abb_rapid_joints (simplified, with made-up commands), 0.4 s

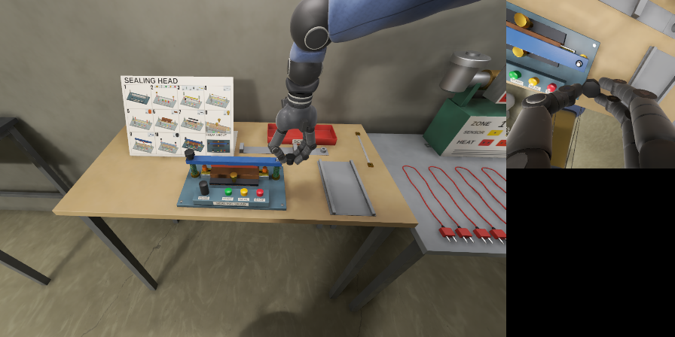R joints 130 34 -124 123 -64 21 -107, 640 -161 137, 0 0 -100, 20 -98 0, 22, tips 0 -24 176, 15 23 178, -15 18 177. Torso joints 604. Base. Head -4 43. Camera 138 -11 574, 72 -5 -69, -7 -100 0
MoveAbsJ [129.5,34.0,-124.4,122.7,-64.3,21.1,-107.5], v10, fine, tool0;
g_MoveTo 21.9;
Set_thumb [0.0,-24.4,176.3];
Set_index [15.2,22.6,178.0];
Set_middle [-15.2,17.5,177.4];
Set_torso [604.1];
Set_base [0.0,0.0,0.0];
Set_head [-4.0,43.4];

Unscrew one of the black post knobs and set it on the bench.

MoveAbsJ [127.1,37.6,-124.3,125.9,-65.3,17.4,-67.8], v150, fine, tool0;
g_MoveTo 7.5;
Set_thumb [0.0,-14.2,173.0];
Set_index [15.2,11.4,174.2];
Set_middle [-15.2,10.8,175.3];
Set_base [0.0,0.1,0.0];
